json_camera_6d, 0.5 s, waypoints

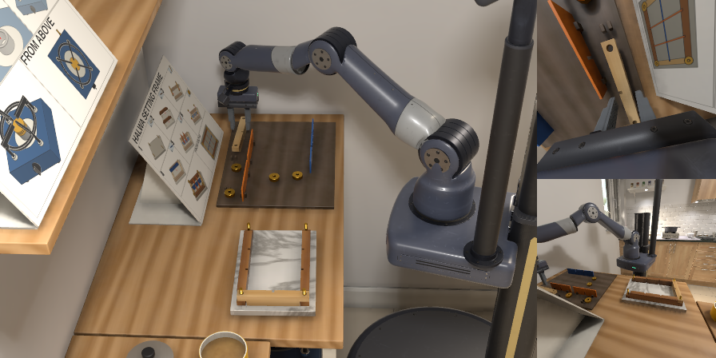R -82 -157 2239, 5 79 61, -99 -5 13, 34. Base. Camera 2138, -4 -79 -61
{"arm": {"position": [-0.082, -0.157, 2.239], "rotation": [-0.132, 0.611, -0.780, -0.990, -0.045, 0.132], "gripper": 0.034}, "base": [0.000, 0.000, 0.000]}

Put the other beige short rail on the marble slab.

{"arm": {"position": [-0.081, -0.141, 2.251], "rotation": [-0.132, 0.611, -0.780, -0.990, -0.047, 0.131], "gripper": 0.034}, "base": [0.000, 0.000, 0.000]}
